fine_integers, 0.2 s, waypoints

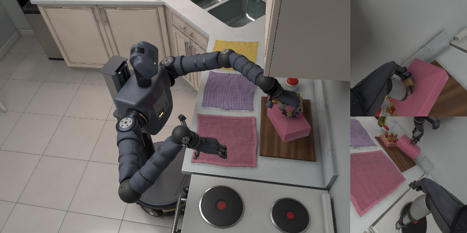R 470 -221 1082, 0 0 -100, 82 58 0, 96, tips 15 -12 123, 21 106 124, 4 106 125, -13 107 122, -28 104 102. L 726 99 1089, 8 6 -100, -97 -23 -9, 8, tips 15 -36 123, 24 -61 125, 5 -57 124, -10 -43 56, -22 -42 51. Base. Camera 752 -866 2196, -35 54 -77, 90 42 -11
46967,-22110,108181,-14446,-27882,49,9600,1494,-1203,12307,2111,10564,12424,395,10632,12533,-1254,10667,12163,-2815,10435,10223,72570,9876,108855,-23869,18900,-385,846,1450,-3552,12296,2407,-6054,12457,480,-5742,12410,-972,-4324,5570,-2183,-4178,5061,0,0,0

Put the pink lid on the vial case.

46933,-22103,108203,-14450,-27884,46,9600,1492,-1200,12307,2112,10562,12425,393,10631,12533,-1256,10666,12164,-2816,10434,10224,72222,10754,109060,-24798,17618,-301,0,1623,-5607,11500,2098,-4775,11961,510,-4826,11964,-982,-4288,5570,-2142,-4159,5090,0,0,0
